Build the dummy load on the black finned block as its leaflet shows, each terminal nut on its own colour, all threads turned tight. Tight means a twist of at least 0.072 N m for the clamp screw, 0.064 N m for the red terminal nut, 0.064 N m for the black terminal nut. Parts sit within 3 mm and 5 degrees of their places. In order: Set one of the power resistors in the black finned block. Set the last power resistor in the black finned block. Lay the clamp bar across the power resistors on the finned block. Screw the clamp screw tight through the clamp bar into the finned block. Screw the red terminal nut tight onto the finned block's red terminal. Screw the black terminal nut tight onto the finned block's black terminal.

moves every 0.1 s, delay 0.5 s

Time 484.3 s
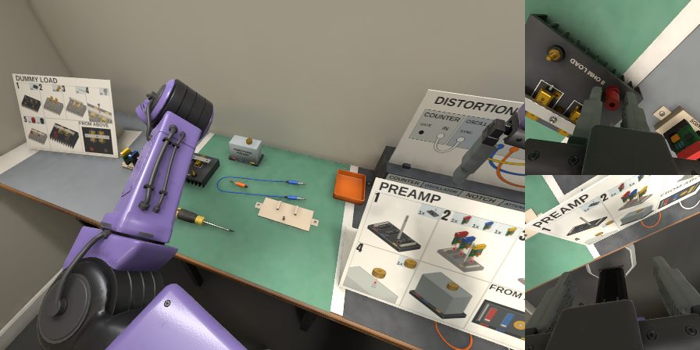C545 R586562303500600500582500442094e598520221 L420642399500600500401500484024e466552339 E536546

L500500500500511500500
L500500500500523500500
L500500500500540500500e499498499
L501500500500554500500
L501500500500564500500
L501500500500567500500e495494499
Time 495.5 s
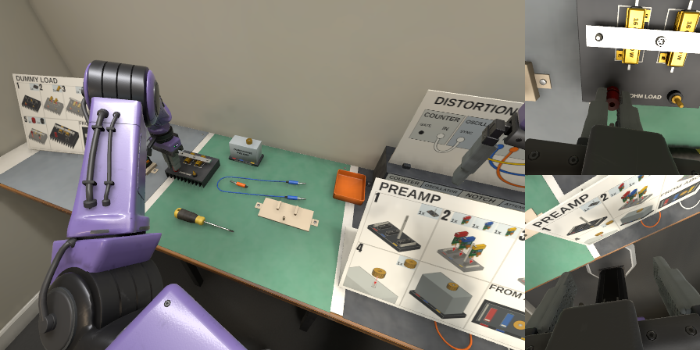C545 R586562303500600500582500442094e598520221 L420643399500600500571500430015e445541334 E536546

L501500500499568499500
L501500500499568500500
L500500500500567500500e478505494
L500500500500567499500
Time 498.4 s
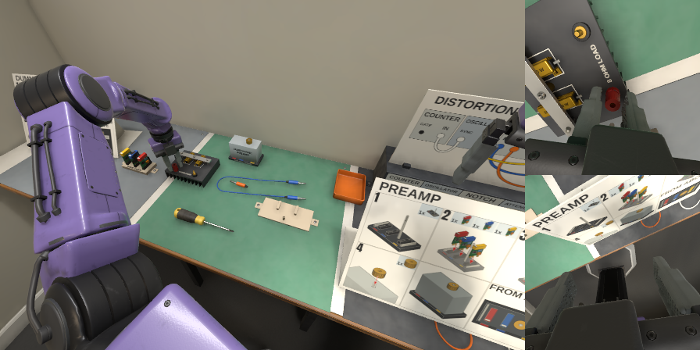C545 R586562303500600500582500442094e598520221 L420643400500600500442500418027e430542330 E536546

L500499500500433500500
L500500499500433500500
L500500500500433500500
L500500500500433500500
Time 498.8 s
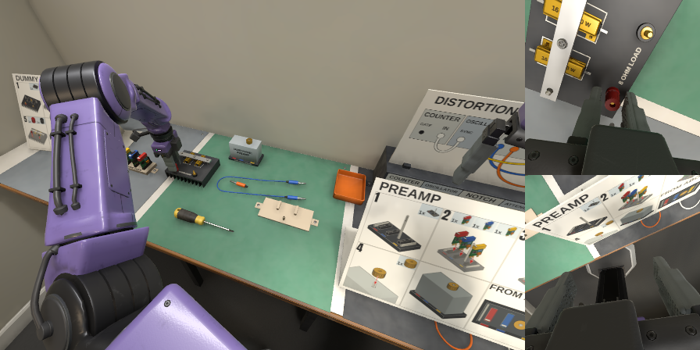C545 R586562303500600500582500442094e598520221 L420643400500600500512500401027e438541332 E536546

L500500500500433500500
L500500499500433500500
L500499500500433500500e520506505
L500499500500433500500
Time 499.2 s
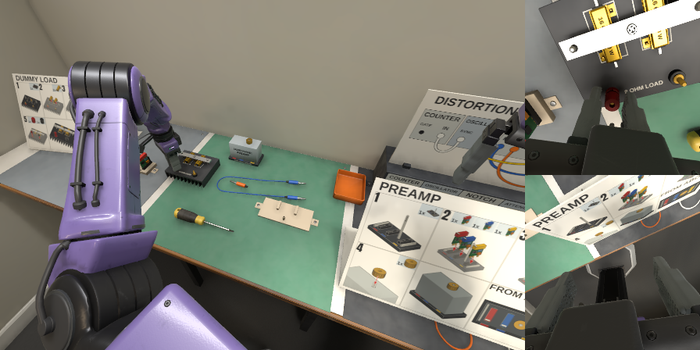C545 R586562303500600500582500442094e598520221 L420643400500600500581500442027e445541334 E536546

L500500500500433500500
L500500500500432500500
L500500499500432500500
L500500500500433500500e514508502
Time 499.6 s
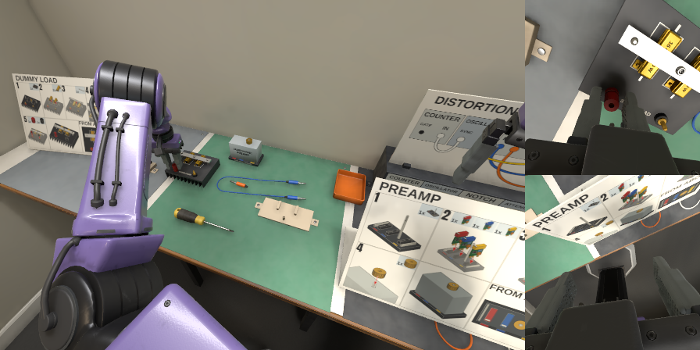C545 R586562303500600500582500442094e598520221 L420643400500600500595500531027e452543336 E536546

L500500500500433500500
L500500500500433500500
L500499500500433500500
L500500500500433500500e511507501
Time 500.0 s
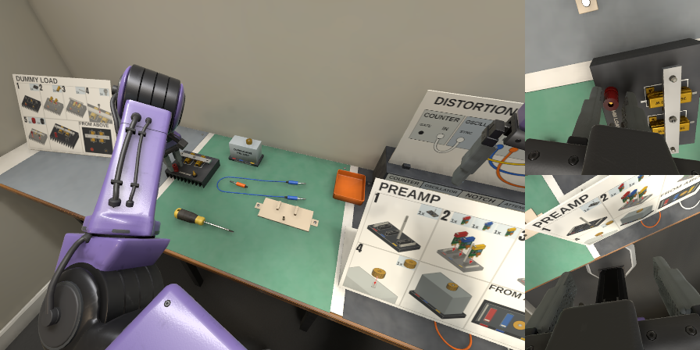C545 R586563303500600500582500442094e598520221 L420643400500600500540500592027e457546337 E536546

L500500499500433500500
L500500499500432500500
L500500500500432500500
L500500500500435501500e508507501
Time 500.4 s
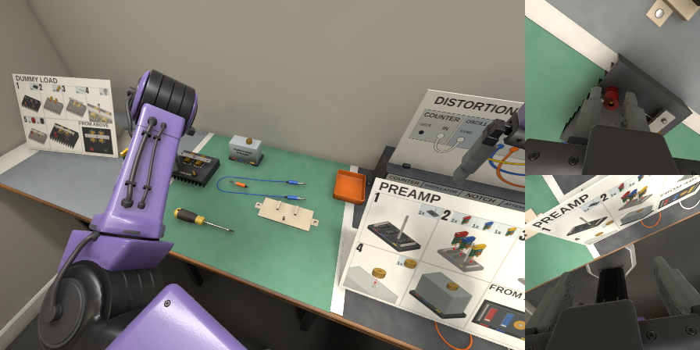C545 R586562303500600500582500442094e598520221 L420643400500600500469500595027e461548338 E536546

L500500500500446501500
L500500500500460500500
L500499500500477500500
hold
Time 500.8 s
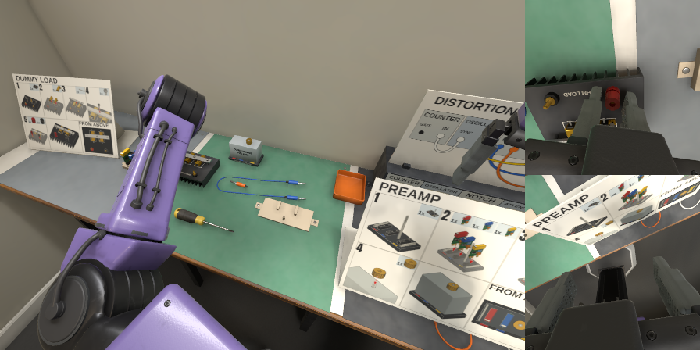C545 R586562303500600500582500442094e598520221 L420643399500600500409500541027e464550338 E536546

hold
L500500500500500500500
hold
L500500500500500500485
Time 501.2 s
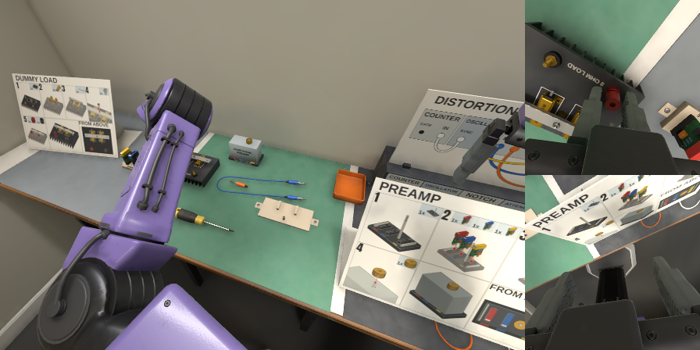C545 R586562303500600500582500442094e598520221 L420643400500600500401500485027e465552339 E536546

hold
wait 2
L500500500500502500495
L500500500500510500500
L500500500500522500500
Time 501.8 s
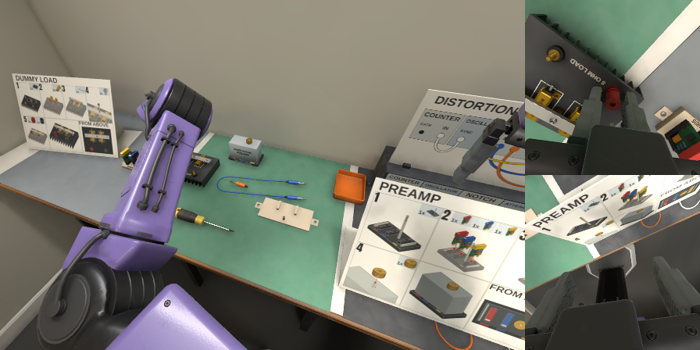C545 R586562303500600500582500442094e598520221 L420643400500600500401500484016e465552339 E536546

L501500500500540500500e499498500
L501500500500555500500
L501500500500564500500
L501500499500567499500e494494499
L500500499500567499500
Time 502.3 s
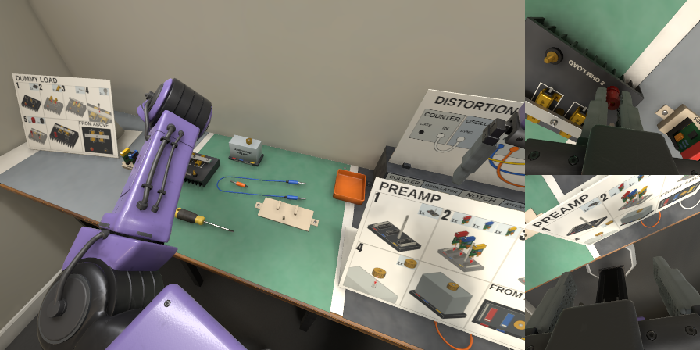C545 R586562303500600500582500442094e598520221 L420643400500600500400500495016e465551339 E536546

L500500499500567499500
L500500499500567500500
L500500500500568500500e490494498
L500500500499568500500
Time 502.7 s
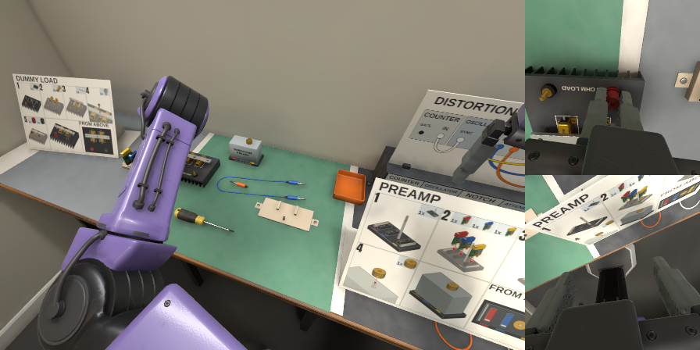C545 R586562303500600500582500442094e598520221 L420643400500600500429500571016e464550338 E536546

L500500500499568500500
L500500500500567500500
L500500500500567499500e486493498
L500500500500567499500
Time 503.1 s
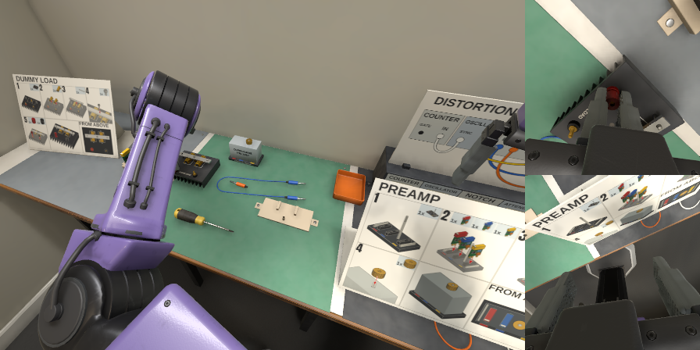C545 R586562303500600500582500442094e598520221 L420643399500600500505500600016e460547338 E536546

L500500500499568500500
L500500500500567500500
L500500500500567500500
L500500500500567500500e483495496
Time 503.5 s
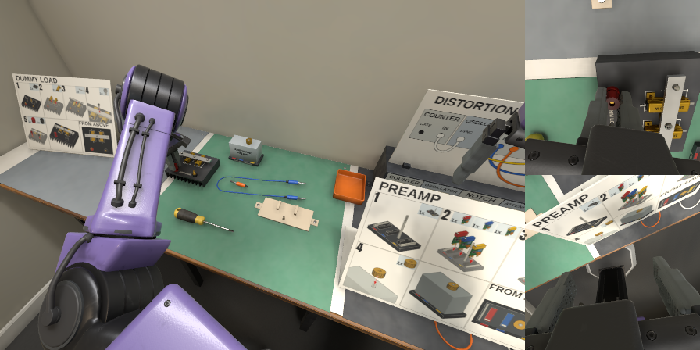C545 R586562303500600500582500442094e598520221 L420643399499600500570500571016e456544337 E536546

L500500500500568500500
L500500500500568500500
L501500500500567500500
L501500500499567500500
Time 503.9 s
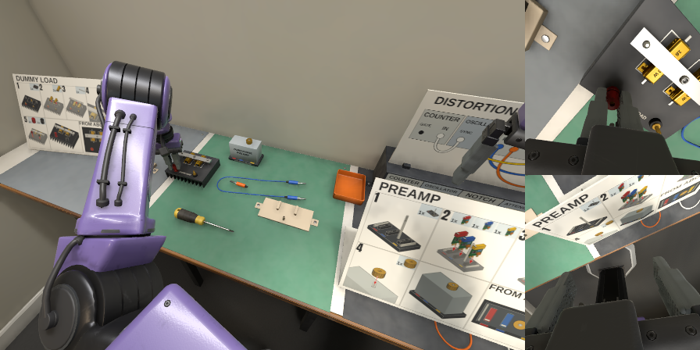C545 R586562303500600500582500442094e598520221 L420643399500600500599500485016e450542335 E536546

L501500500499567500500e480500496
L501500500500567499500
L501500500500567499500
L501500500500567499500
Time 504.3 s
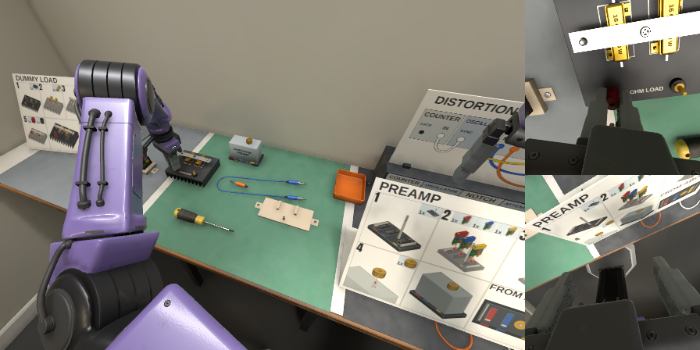C545 R586562303500600500582500442094e598520221 L420643399500600500564500423016e443541333 E536546

L500500500500568500500
L500500500500567500500
L500500501500568500500e479506494
L501500500500568500500
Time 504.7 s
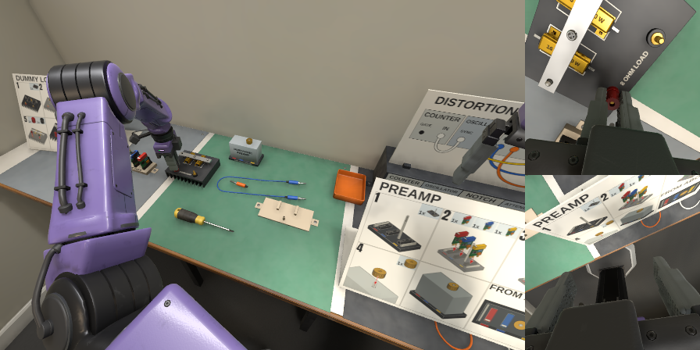C545 R586562303500600500582500442094e598520221 L420643399500600500476500403016e435541331 E536546

L501500500500566500500
L501500500500554499500
L501500501500540499500
L501500500500523500500
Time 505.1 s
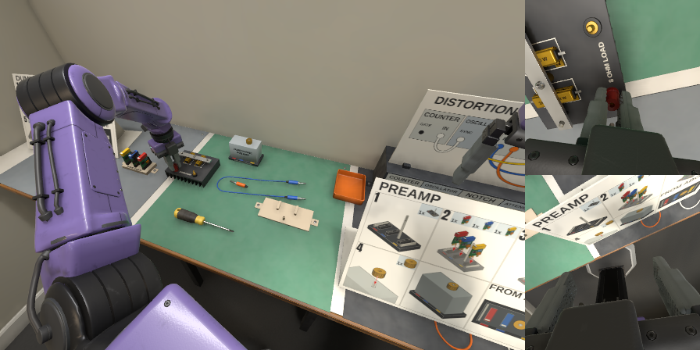C545 R586562303500600500582500442094e598520221 L420643399500600500412500453017e427543329 E536546

L501500500500511500500
hold
hold
hold
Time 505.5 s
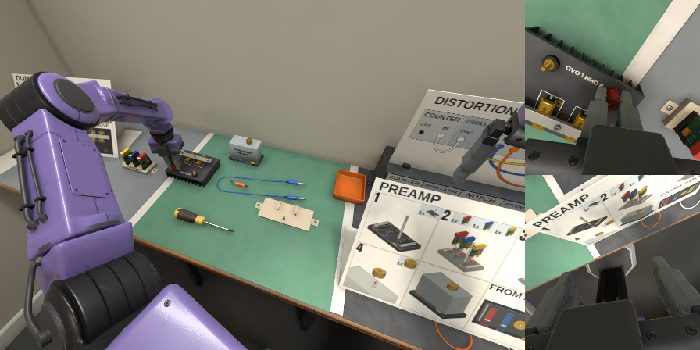C545 R586562303500600500582500442094e599520221 L420643400500600500401500514016e420545327 E536546

L501500500500500500522
hold
hold
hold
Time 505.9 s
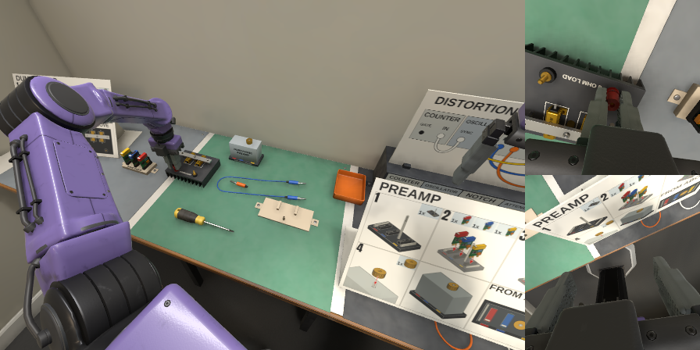C545 R586562303500600500582500442094e598520221 L420643400500600500402500520016e419546327 E536546

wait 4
L500494499500498500500
L500484499500495500500
L502474497500484500500
L504469494500468500500
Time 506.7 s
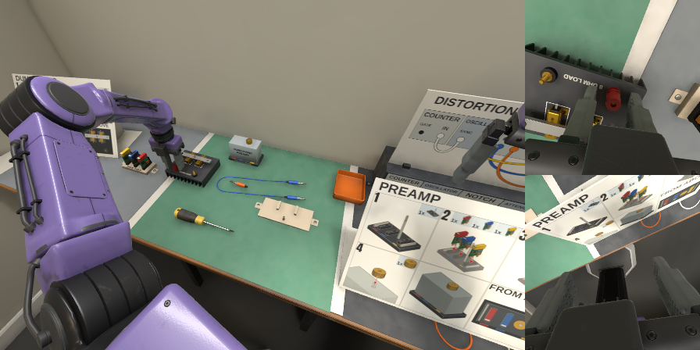C545 R586562303500600500582500442094e598520221 L420643400500600500402500520038e419546327 E536546

L508469490500454500500
L511470486500447500500
L514473483500444500500
L514479481500443500500
L515484479499443500500
